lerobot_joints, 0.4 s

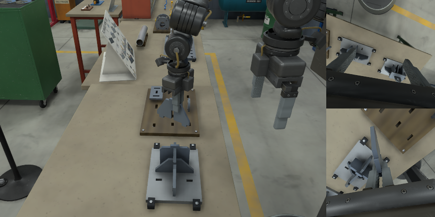R joints 105 14 -117 87 -67 16 24, 567 -140 1001, -1 0 -100, -66 -75 1, 8. L joints 143 15 -128 123 -46 32 -167, 423 141 1172, 0 0 -100, 0 100 0, 110. Torso joints 796. Camera 684 610 1482, -8 -84 -54, -100 9 0
{"right_j1.pos": 104.7, "right_j2.pos": 13.8, "right_j3.pos": -117.0, "right_j4.pos": 87.4, "right_j5.pos": -67.3, "right_j6.pos": 15.7, "right_j7.pos": 24.4, "right_grip.pos": 7, "left_j1.pos": 143.1, "left_j2.pos": 15.4, "left_j3.pos": -128.3, "left_j4.pos": 123.0, "left_j5.pos": -45.6, "left_j6.pos": 32.3, "left_j7.pos": -167.0, "left_grip.pos": 100, "t1.pos": 796.5}

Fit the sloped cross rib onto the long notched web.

{"right_j1.pos": 104.2, "right_j2.pos": -2.8, "right_j3.pos": -118.4, "right_j4.pos": 73.8, "right_j5.pos": -65.7, "right_j6.pos": 21.4, "right_j7.pos": 5.3, "right_grip.pos": 0, "left_j1.pos": 143.1, "left_j2.pos": 15.5, "left_j3.pos": -128.3, "left_j4.pos": 123.1, "left_j5.pos": -45.5, "left_j6.pos": 32.3, "left_j7.pos": -167.0, "left_grip.pos": 100, "t1.pos": 796.6}
